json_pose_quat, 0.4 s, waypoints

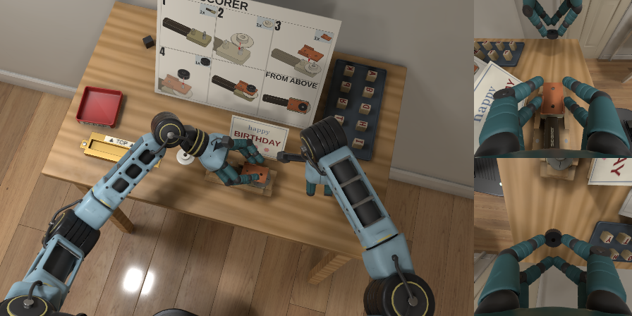R 566 -148 919, 3 -14 -99, 98 21 0, 21, tips 18 -18 131, 19 19 131, -19 6 127, -19 -6 127. L 548 8 884, 8 -86 -51, -100 -9 0, 27, tips 19 21 131, 19 -22 131, -19 -25 132, -19 25 132. Base. Camera 177 -91 1964, 33 12 -94, 35 -94 0
{"right": {"position": [0.566, -0.148, 0.919], "rotation": [0.055, 0.628, 0.775, -0.044], "gripper": 0.021, "thumb": [0.018, -0.018, 0.131], "index": [0.019, 0.019, 0.131], "middle": [-0.019, 0.006, 0.127], "ring": [-0.019, -0.006, 0.127]}, "left": {"position": [0.548, 0.008, 0.884], "rotation": [0.334, 0.642, -0.584, 0.368], "gripper": 0.027, "thumb": [0.019, 0.021, 0.131], "index": [0.019, -0.022, 0.131], "middle": [-0.019, -0.025, 0.132], "ring": [-0.019, 0.025, 0.132]}, "base": [0.000, 0.000, 0.000]}

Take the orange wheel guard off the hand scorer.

{"right": {"rotation": [0.052, 0.628, 0.776, -0.042], "gripper": 0.007, "thumb": [0.018, -0.005, 0.127], "index": [0.019, -0.002, 0.123], "middle": [-0.019, -0.001, 0.124], "ring": [-0.019, 0.001, 0.123]}, "left": {"position": [0.483, 0.037, 0.875], "rotation": [0.301, 0.692, -0.522, 0.397], "thumb": [0.019, 0.022, 0.131], "middle": [-0.019, -0.010, 0.128], "ring": [-0.019, 0.011, 0.128]}}
